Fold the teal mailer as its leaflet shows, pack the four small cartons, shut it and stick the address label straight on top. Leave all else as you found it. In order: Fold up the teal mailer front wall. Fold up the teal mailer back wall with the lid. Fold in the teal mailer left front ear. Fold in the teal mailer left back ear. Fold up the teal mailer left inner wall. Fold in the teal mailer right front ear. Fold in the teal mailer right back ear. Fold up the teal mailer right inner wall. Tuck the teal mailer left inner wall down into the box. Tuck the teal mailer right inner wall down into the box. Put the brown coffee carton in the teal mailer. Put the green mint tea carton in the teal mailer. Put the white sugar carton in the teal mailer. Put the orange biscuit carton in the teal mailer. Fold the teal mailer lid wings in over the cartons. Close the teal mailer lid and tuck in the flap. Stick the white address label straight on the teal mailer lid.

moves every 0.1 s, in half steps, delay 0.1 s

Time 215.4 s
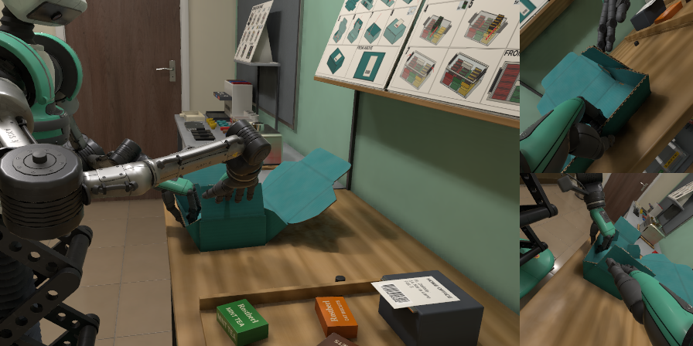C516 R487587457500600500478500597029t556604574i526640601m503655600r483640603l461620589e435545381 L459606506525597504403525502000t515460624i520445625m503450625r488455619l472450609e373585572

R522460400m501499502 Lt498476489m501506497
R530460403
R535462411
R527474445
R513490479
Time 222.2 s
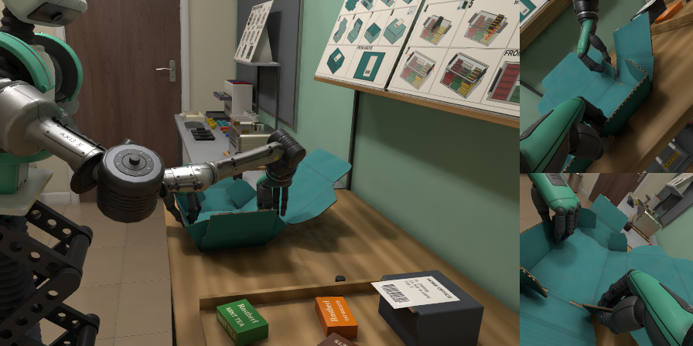C516 R506598491500600499480501598003t515535625i521552626m504553626r487556623l472554609e453552413 L459606506525597504403525502000t515460623i521445625m504449625r488455620l472450609e373586572

Rt503528487i499488494m500492495r501494497
R500500498i499486494m501490495r501493497l500499500
Rr501493497
R502500498500502500500r501494497
hold
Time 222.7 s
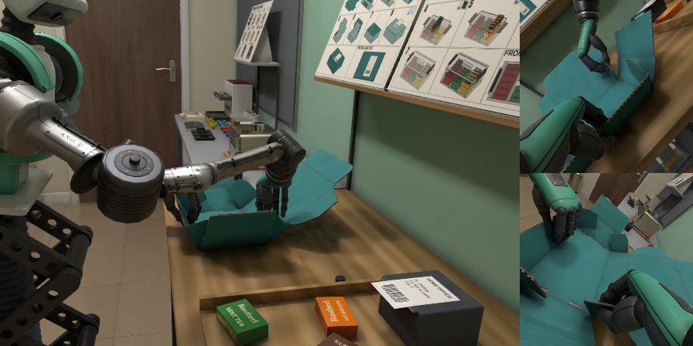C516 R506598491500600499480501598000t516539623i523550624m505553625r487555622l472551609e453552413 L459606506525597504403525502000t515460623i522445625m505449626r488455620l472450609e373586572

R496502500503502492500
R484502498506502483500
R476504495509500475500 L504510502499496508500
R475508493509500471500 L508510503496490518500
R475510493509500471500m500492496r500496498 L511508505495488524500
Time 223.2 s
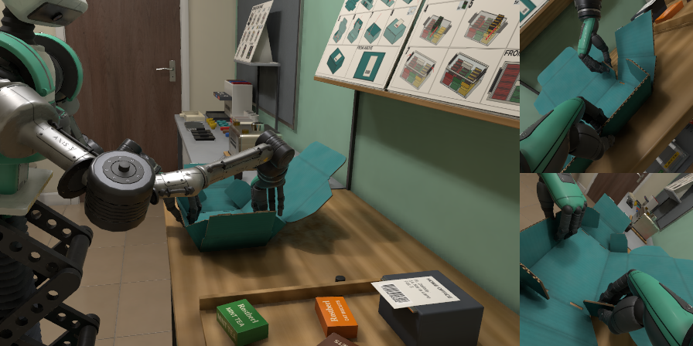C516 R504598491511599503481499598000t516539623i524550624m505553625r488555621l472551609e449554406 L459606506524597504403524501000t515460623i522445625m505449626r488455620l472450609e373586572

R475512493509500473500 L513508506495486528500i498512495m500507497
R477514491509500473500 L515510506495488528500
R477518491507500473500 L515510506495492528500
R479520491507502473500 L513510508492494529500
R481524494509502473500t503526488i496486493r501497499 L513512508492496529500
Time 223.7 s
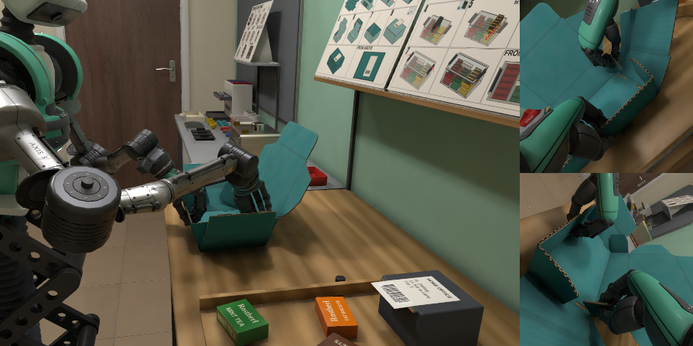C516 R498600489536592511480496598000t516539623i524550624m505553625r487555621l472551609e440556393 L461606507503600500400503491000t514461624i520447624m504450625r487454620l472450609e381587565

R481528494509500473500 L513512508492498529500e532494488
R483532492507500475500 L513512508492500529500
R487530494507500477500 L511512507493500523500
R495524495507500477500 Lt498475489i500511495r501504498
R498520498507500479500t505526488l501498499 L504512504
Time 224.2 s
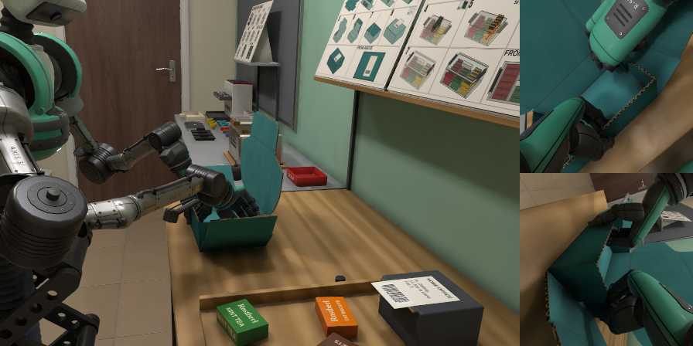C516 R494603488558579519478493597000t515539623i521550624m505552624r488555621l472551609e431557385 L462606507481598493402481491000t514461624i520447624m504450625r487454620l472450609e388586561

R502518498506502481500
R502516498506502481500 Li499509496
R504516496507502479500
R504518498507500479500
R504518498507500479500
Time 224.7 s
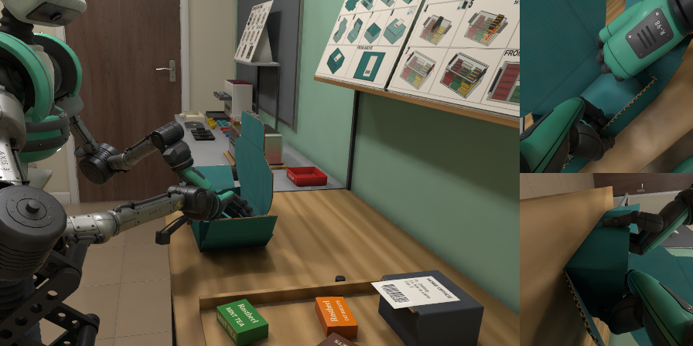C516 R493604488573564523477491597000t515539623i521550624m505553625r488555621l473549608e425560382 L463606507480598493403480491000t514462624i521448624m504450625r487454620l472450609e389586561

R504518498504500484500
R506516499
hold
hold
R510518499t506523490i498487494
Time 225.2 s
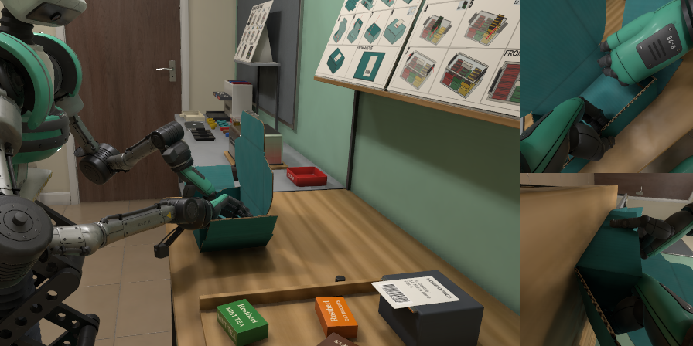C516 R493605488580555526475490596000t514539623i521550624m505553625r488555621l473549608e420563382 L463606507480598493403480491000t514462624i521448624m504450625r487454620l472450609e389586561

R514522502t505519492i499489494m500493496r500497499l500501501
R516524502500502500500t505516494i500490496m500494497r500498499
R518526500t503516494i502493497m500496498
R520530500t503515495i499494498
R522532501t503514495r500499500
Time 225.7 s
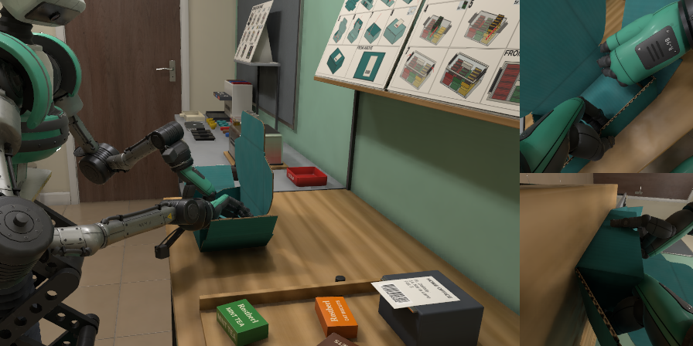C516 R493605489580554526475489596000t514539623i521551624m504553625r487555621l472550609e421563382 L463606507480598493402480491000t514461624i521447624m504450625r487454620l472450609e389586561

Rt503513496i499494498m500496499 Lt499475489i499509496r502505497
Rt503512496m500496499
hold
Rt503511496i500494497m500496498
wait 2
Rt504518493i499490496m500494498r501497499
R515526496t505525488i499486494m500492496r501496499
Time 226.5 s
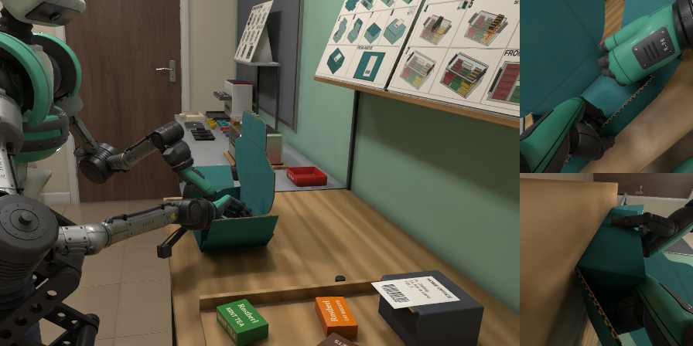C516 R494606489579555526476490596000t513539623i521552624m504554625r487556621l472550609e422563383 L463606507480598493402480491000t515461624i521447624m504449626r488454620l472450609e389586561

Rt505526488
Rm501492496l501499499
Ri495487494
hold
hold
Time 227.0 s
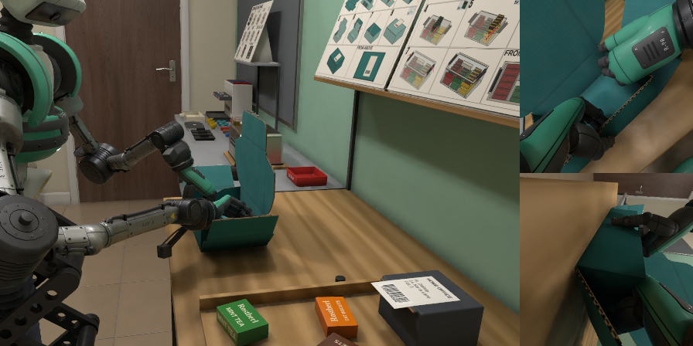C516 R494606489579555526476490596000t513540623i522551625m504553625r488555622l471550609e422563383 L463606507480598493402480491000t515461624i521447624m504449626r488454620l472450609e389586561

Lt499484494i500506498m500505498r501504498
Lt500496499i500501500m500501500r500501499
Lt500501500i500499500m500499500r500499500l500499500
Lt500501500i500499500m500498500r500498500l500498500
Lt499502500i500498500m500498500r500497500l500497500
Lt499502500i500498500m500498500r500497500l500497500
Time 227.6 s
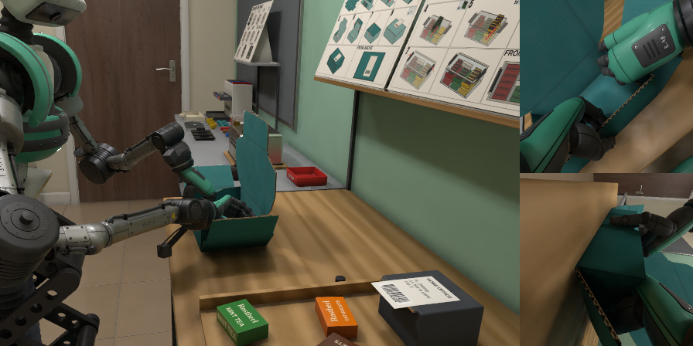C516 R494606489579556526476490596000t512541622i519552625m504554625r488555622l470550609e422563383 L463606508480598493403479491001t515463624i522445625m504448626r488452620l472449609e389586561

Lt500507500i500492500m500490500r499490501l500493500
Lt500512500i500486500m500483499r500487501l500483500
Lt500516500i499480500m500480499r500483501l500482500
Lt500518500i499480500m500482499r500482501l500482501
Lt500519500i499482500m500485500r500480501l500479500
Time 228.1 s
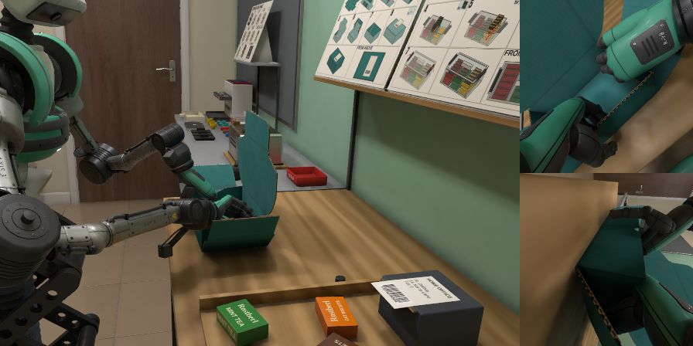C516 R495606489579556526476490596000t512541622i519552625m504554625r488555622l470550609e422563383 L462607508479598493403479490027t515474624i522431625m504432625r488438621l472433610e388586561

Lt500519500i500483500m500483500r500478500l500482499
Lt500518500i500484500m500482500r500482501l501484497
Lt500519500i500479499m500486501r500481500l501488495
Lt501516499i500480497m500478500r500483500l500485493
Li500485496m500478499
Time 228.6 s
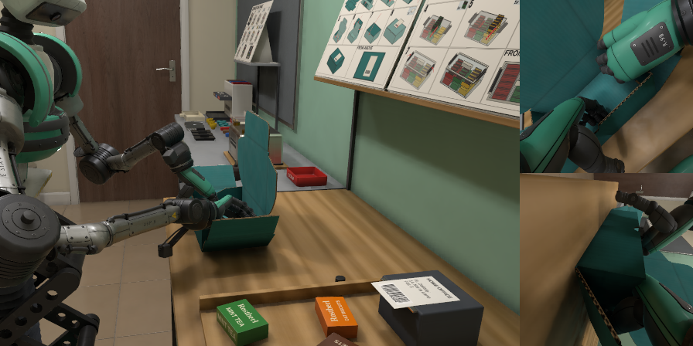C516 R495606489579556526476490596000t512541622i519552625m504554625r488555622l470550609e422563383 L462606508480598493403479490081t515502625i521403625m504409625r487408623l472406607e388586561

Li500498499m500477498r500492499
Li500502501m500480497r500496499
L504510500502500500500m500484497
L498508500505500491500m500487498
L494502499506500481500m500492499
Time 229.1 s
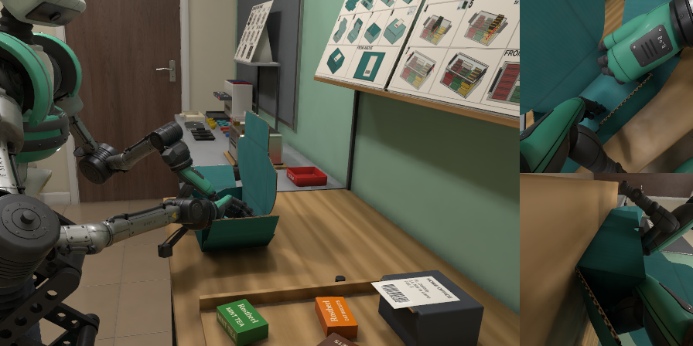C516 R495606489579556526476490597000t512541622i519552625m504554625r488555622l470550609e422563383 L462606508482598494402481490096t516512623i521394624m504389624r487394621l472397603e388586561

L492496497507500473500m500501501
L492486497507500475500i500501500m500510502
L496464498504500484500m500512502
L502442498
L504432500i500499500
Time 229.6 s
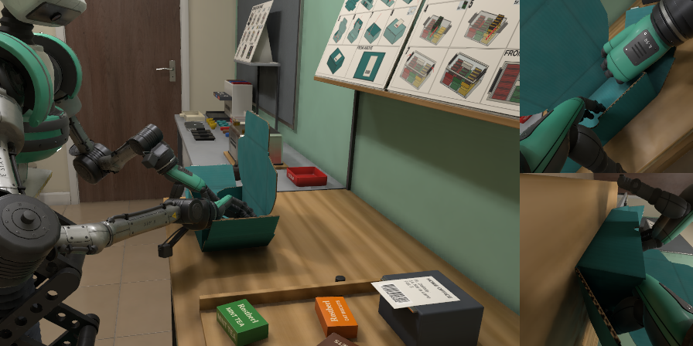C516 R495606489579556526476490596000t512541622i519552625m504554625r488555622l470550609e422563383 L461603507501600499401501490096t515512623i521395624m504390625r487393621l472397603e383587564

L504434502502504502500
L503434510502518502500
L503438525500530502500
L499448540500536502500
L500460554500538500500
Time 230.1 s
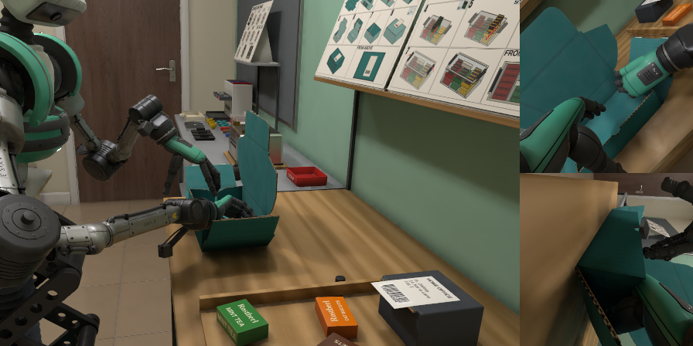C516 R495606489579556526476490596000t512541622i519552625m504554625r488555622l470550609e422563383 L460585510501600500400501501096t516512623i521394624m504393625r487393621l472397603e390584565

L499470562500540500500e481476562
L498474564500540502500
L498476566500538502500
L498478566500538502500
L498478566500538500500
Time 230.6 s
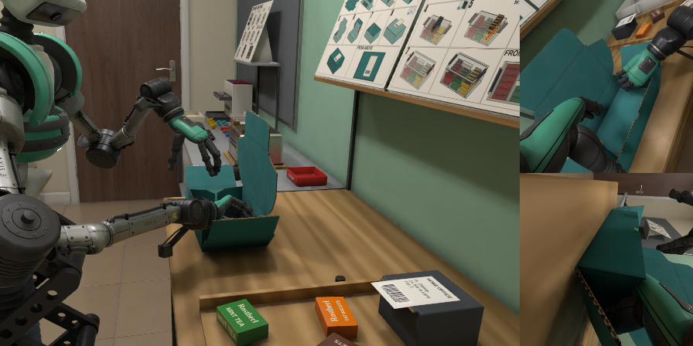C516 R495606489579556526476490596000t512541622i519552625m504554625r488555622l470550609e422563383 L459576525501600500406501535096t516512623i521394624m504393625r487393621l472397603e386578579

L498476564500538500500
L498478566500538502500
L498482566500540502500
L500488568500540502500
L500496568500538502500
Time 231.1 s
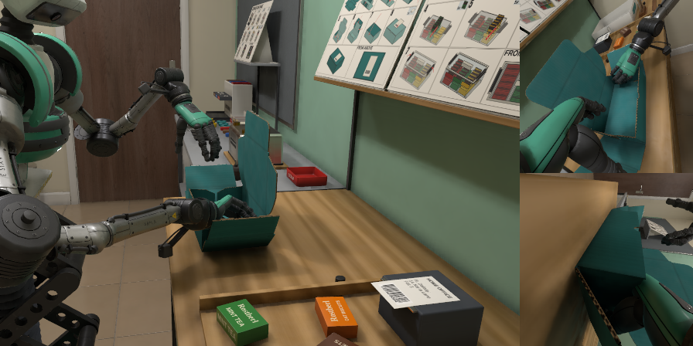C516 R495606489579556526476490596000t512541622i519552625m504554625r488555622l470550609e422563383 L457570542501600500424501565096t516512623i521394624m504393625r487393621l472397603e381572589

L500502570500538500500
L500508570500538500500
L500510570500538502500
L500510568502536502500e497472524
L502510569502524500500e489466529
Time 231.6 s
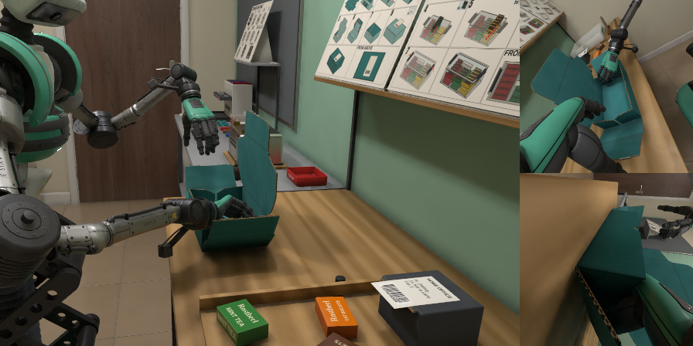C516 R495606489579556526476490596000t512541622i519552625m504554625r488555622l470550609e422563383 L456570560501600499450501587096t516512623i521394624m504393625r487393621l472397603e378567595

L502512571500512500500
L500512570
L500512568
L500512568502500502500
L501510561
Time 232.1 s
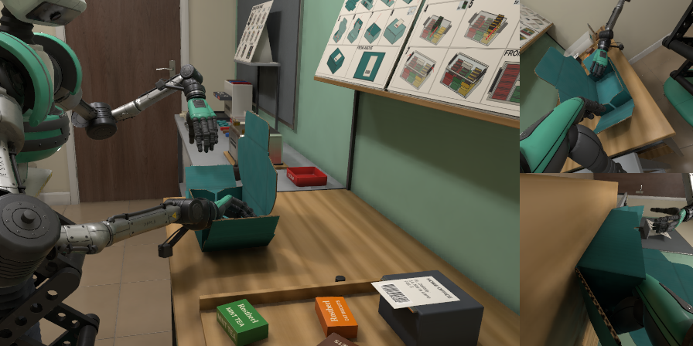C516 R495606489579556526476490596000t512541622i519552625m504554625r488555622l470550609e422563383 L455573578501600499461501592096t516512623i521394624m504393625r487393621l472397603e375561600

L502506536
hold
hold
hold
Ri501485493r500496498
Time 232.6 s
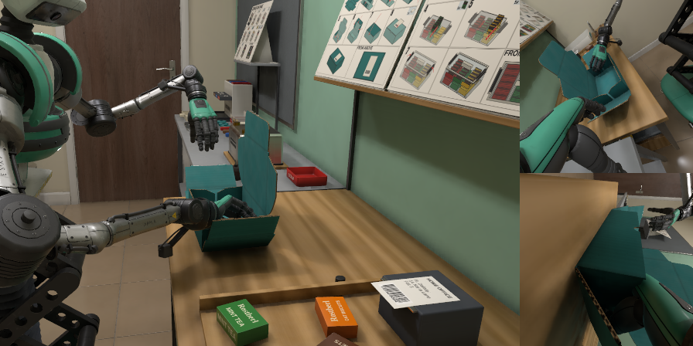C516 R495606489579556526476490596000t512541622i519552625m504554625r488555622l470550609e422563383 L455574586500600500461500592096t516512623i521394624m504393625r487393621l472397603e374559601

hold
L508502501
L510502499
R511524495
hold
hold
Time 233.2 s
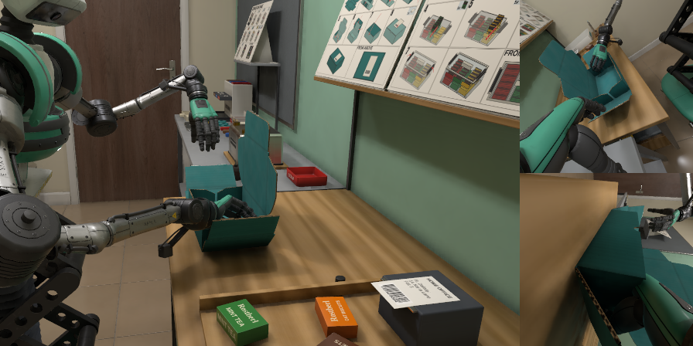C516 R495606489579556526476490596000t512541622i518552625m504554625r487555622l470550609e422563383 L455574586500600500461500592096t516512623i521394624m504393625r487393621l472397603e375559601

L510534499500502500500
L516564500
L518578500500502500500
L518570500500502500500
L512546499
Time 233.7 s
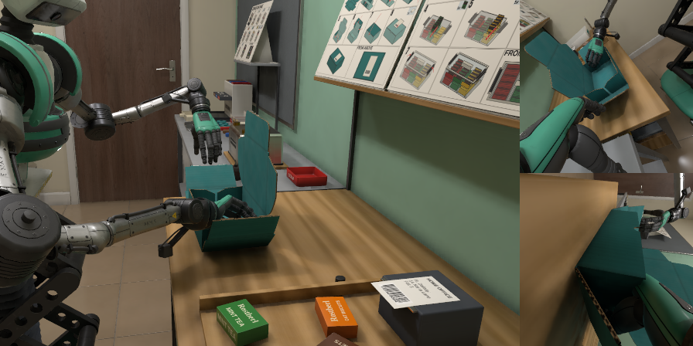C516 R495606489579556526476490596000t512541622i518552625m504554625r487555622l470550609e422563383 L458586586501600500462500593096t516512623i521394624m504393625r487393621l472397603e374562599

hold
L504504500
hold
L504500496t499493501i500503501m500504500r500504500l500503502
L508492485t499490501i500505501m500506500r500506500l500504502
L512482469m500506500r500506500l500504502
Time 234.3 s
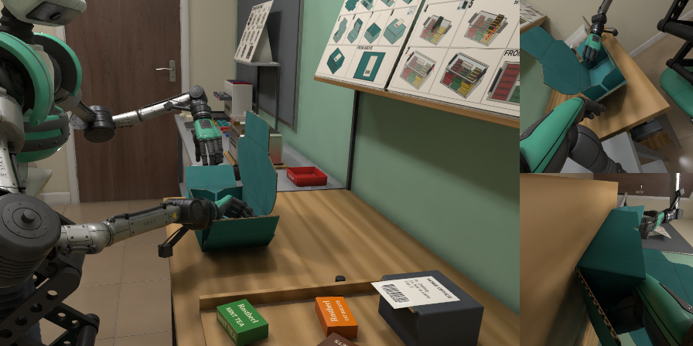C516 R495606489579556526476490596000t512541622i518552625m504554625r487555622l470550609e422563383 L458590586501600500463500593096t515511623i521394624m504394625r487394621l472397603e374564598

L518476454t500493500i500506500m500506500r500506500l500504502
L520474446t500494500i500506500m500506500r500506500l500505502
L521478438t500493500i500506500m500505500r500506500l500505502
L522484434t500493500i500506500m500505500r500506500
L522492430t500493500i500506500m500505500r500506500l500504501
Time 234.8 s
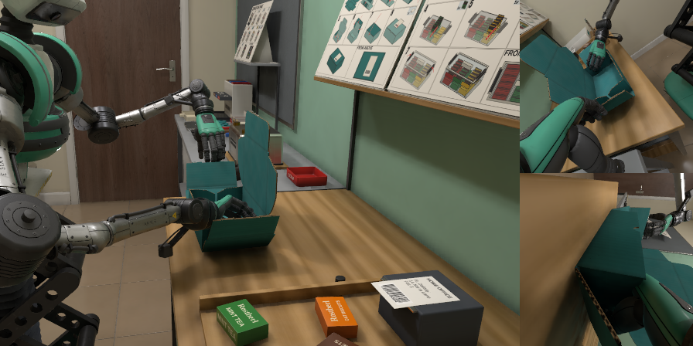C516 R495606489579556526476490596000t512541622i518552625m504554625r487555622l470550609e423563383 L462583575501600500463501593077t515498624i521405625m504407625r488404621l473407608e379564596

L525496428t500494500i500506500m500505500r500506500l500508501
L524496430t500494500i500506500m500505500r500506500
L524498434t500495500i500506500m500505500r500506500l500506500
L521504438t500495500i500506500m500505500r500506500l500505500
L521506440t500496500i500505500m500505500r500505500l500505500
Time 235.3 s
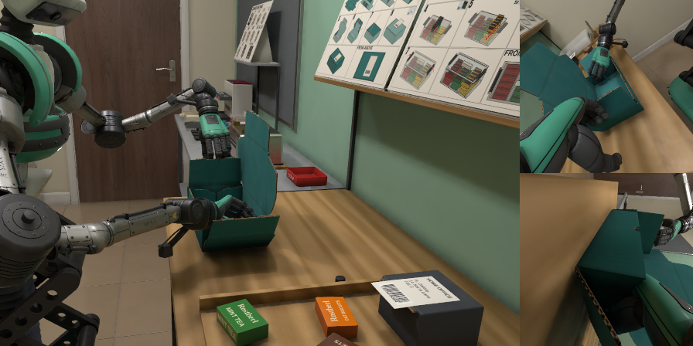C516 R495606489579556526476490596000t512541622i518552625m504554625r487555622l470550609e422563383 L467581557501600500463500593059t515489624i521414625m504415625r488414621l473416609e386567592

L519510444t500496500i500505500m500505500r500505500l500505500
L518512450t500497500i500505500m500505500r500505500l500505500
L517520456t500497500i500505500m500504500r500505500l500505500
L515528459t500497500i500505500m500504500r500505500l500505500
L512536467t500496500i501504500m500504500r500505500l500505500
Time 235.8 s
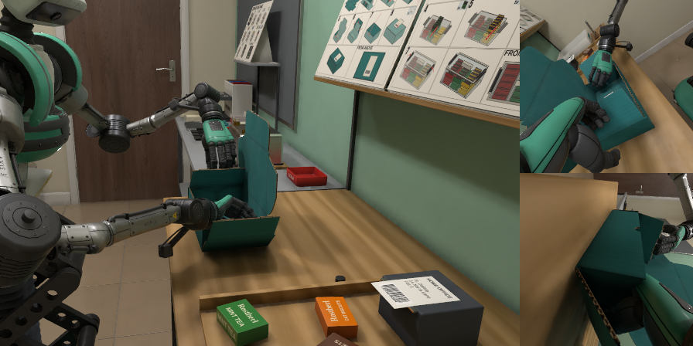C516 R495606489579556526476490596000t512541622i518552625m504553625r487555621l470550609e423563383 L471584544501600500463500593045t515483624i520423625m504425625r488422621l473424609e391569586

L509538475i501503501m500504501r500505500l500505500
L508542485496500500500t500496501i501502501m500504501r500504500l500505500
L505542491494500499500t500496501i500503501m500504501r500504500l500505500
L502546496t500496500i500503500m500505500r500504500l500505500
L502548500t500494500i500505500m500504501r500504500l500505500
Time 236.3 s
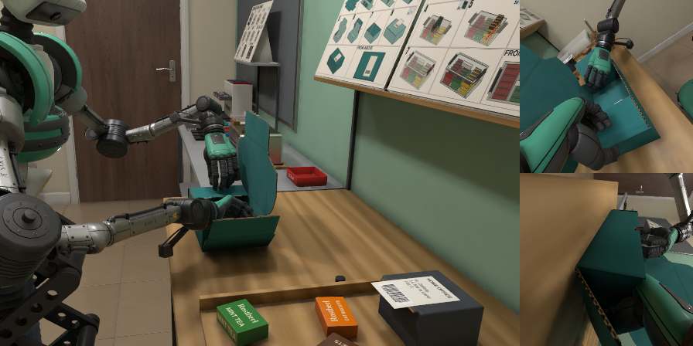C516 R495606489579556526476490596000t512541622i518552625m504553625r487555621l470550609e423563383 L473592538502600497463503593031t515478625i521432625m504432625r488428621l473432609e391572583

L502548502500500502500t500498499i500505500m500503501r500504500l500505500
L502544502i500504500m500498501r500504500l500505500
L504540502502500502500i500505500r500504500l500505500
L502536504504500502500t501492499i500502499m501502499r500507500l500501500
L501530506506500503500t501488498i500504499m501504499r500507500
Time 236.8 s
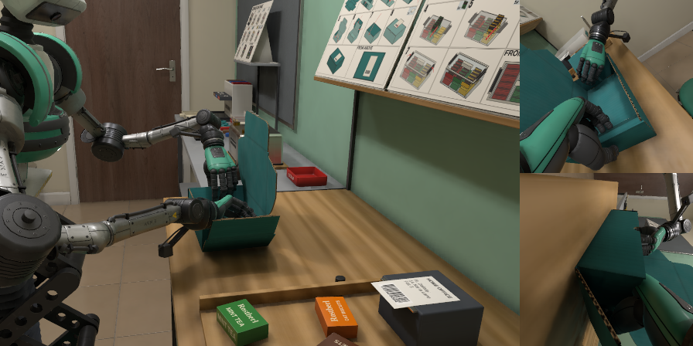C516 R495606489579556526476490597000t512541622i518552625m504553625r487555621l470550609e423563383 L473601538502600497463504593027t515477624i521437626m504434625r488435621l472440609e388575582

L501524508t501488498r500504500
L501516506t501489498i500503499r500501500l500501500
L501512506t501489498i500504499m500502500r500502500l500501500
L501508506t501489498i500504499m500503500r500502499
L501508508498500500500t502488497i500505499r500503499
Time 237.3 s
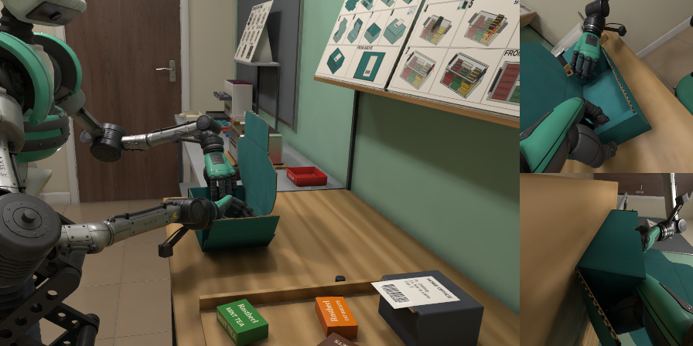C516 R495606489579556526476490596000t512541622i518552625m504553625r487555621l470550609e423563383 L472605539501600499463501593017t515471624i521441624m505438624r488439622l472439609e387575582

L501508506496500500500t501488497i499505499m500503499r500503499l500502500
L501506506494500499500t501488496i499506498m500503499
L502506504490500499500t501488496m500503499
L503504506486500498500t501488496i500505498r500502500l501503499
L503502506482498496500t501487496m500502499
